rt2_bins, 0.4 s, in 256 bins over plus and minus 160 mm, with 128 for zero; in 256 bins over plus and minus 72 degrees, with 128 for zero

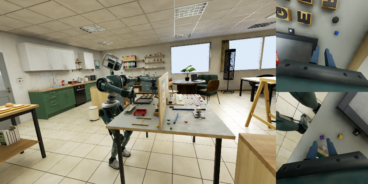R 258 68 50, 0 0 -100, 50 87 0, 30. L 418 474 91, 0 0 -100, 99 14 0, 19. Base. Camera 1080 -1284 492, -47 87 -19, 88 46 -7

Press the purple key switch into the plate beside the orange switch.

0 127 129 117 128 128 128 184 128 128 128 128 128 128 211 128 128 128
